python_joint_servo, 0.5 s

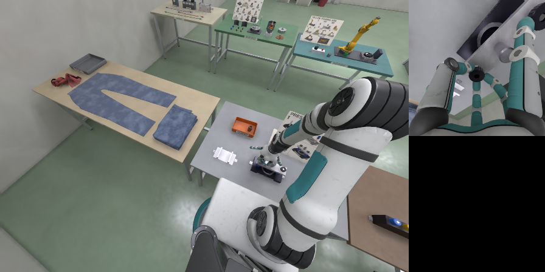R joints -1 34 129 0 17 -167, 447 10 970, -1 0 -100, -98 19 1, 26, tips 0 -21 146, 100 -32 140, 12 17 146, -13 17 146, -100 -33 140. Torso joints 860. Base. Camera 4 216 1790, 46 22 -86, 42 -91 0
arm.servo_j([-0.025, 0.598, 2.246, -0.005, 0.302, -2.922])
arm.gripper.move(0.026)
arm.move_thumb(0.000, -0.021, 0.146)
arm.move_index(0.100, -0.032, 0.140)
arm.move_middle(0.012, 0.017, 0.146)
arm.move_ring(-0.013, 0.017, 0.146)
arm.move_little(-0.100, -0.033, 0.140)
torso.move(0.860)
base.move(0.000, 0.000, 0.000)

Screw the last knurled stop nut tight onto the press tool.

arm.servo_j([-0.026, 0.617, 2.238, -0.005, 0.291, -2.922])
arm.gripper.move(0.012)
arm.move_thumb(0.000, -0.010, 0.140)
arm.move_middle(0.007, 0.008, 0.141)
arm.move_ring(-0.007, 0.009, 0.141)
arm.move_little(-0.100, -0.032, 0.141)
